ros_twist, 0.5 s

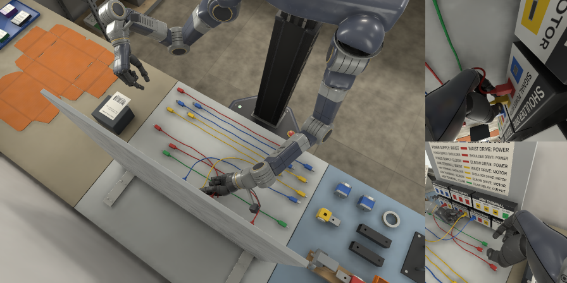R 415 -334 263, -1 61 -79, 96 22 16, 12, tips 15 28 125, 15 66 126, 6 44 74, -10 40 66, -22 39 60. L 595 11 74, 61 -80 -1, 4 1 100, 0, tips 13 -38 123, 16 -60 126, 6 -45 63, -10 -43 56, -22 -42 51. Base. Camera 739 180 1056, -31 -23 -92, -54 84 -3

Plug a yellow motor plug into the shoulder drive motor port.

right_twist: {linear: {x: 0.004, y: 0.260, z: -0.081}, angular: {x: 0.00, y: 0.10, z: -0.10}}
right_gripper: {position: 0.012}
right_thumb: {thumb_x: 0.000, thumb_y: 0.000, thumb_z: 0.000}
right_index: {index_x: 0.000, index_y: 0.000, index_z: 0.000}
right_middle: {middle_x: 0.000, middle_y: 0.000, middle_z: 0.000}
right_ring: {ring_x: 0.000, ring_y: 0.000, ring_z: 0.000}
right_little: {little_x: 0.000, little_y: 0.000, little_z: 0.000}
left_twist: {linear: {x: -0.006, y: 0.001, z: -0.008}, angular: {x: 0.00, y: 0.01, z: 0.00}}
left_gripper: {position: 0.015}
left_thumb: {thumb_x: -0.007, thumb_y: 0.084, thumb_z: 0.032}
left_index: {index_x: -0.015, index_y: -0.084, index_z: 0.034}
left_middle: {middle_x: 0.000, middle_y: 0.002, middle_z: 0.020}
left_ring: {ring_x: 0.001, ring_y: 0.003, ring_z: 0.016}
left_little: {little_x: 0.002, little_y: 0.006, little_z: 0.014}
cmd_vel: {linear: {x: 0.000, y: 0.000}, angular: {z: 0.000}}
